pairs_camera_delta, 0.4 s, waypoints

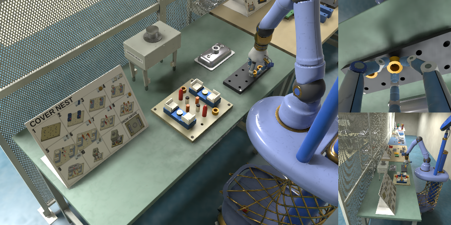R 412 -197 1612, 0 65 76, -100 -6 5, 23, tips 0 -19 146, 17 9 146, -17 10 146. Base. Camera 1146, 0 -65 -76

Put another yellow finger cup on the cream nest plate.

position x=-7 y=-28 z=-38 rotation rx=+0.1 ry=-1.7 rz=-1.9 grip=-15 thumb thumb_x=+0 thumb_y=+14 thumb_z=-6 index index_x=-18 index_y=-10 index_z=-10 middle middle_x=+16 middle_y=-10 middle_z=-9
